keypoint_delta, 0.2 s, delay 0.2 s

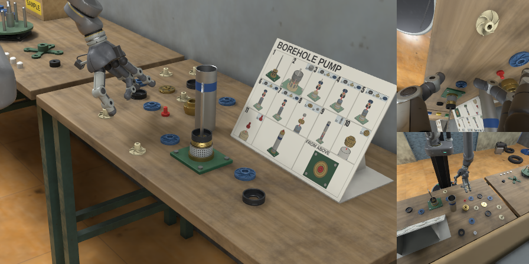R -203 723 1673, 37 91 -21, 48 1 88, 62, tips 0 -53 176, 30 125 157, 0 32 161, -30 121 160. Base. Camera 806, 1 44 90, 100 -2 0

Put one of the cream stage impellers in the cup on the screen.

R453526566510503523486501487t500520482i500500500m500497499r500504496 B500500500
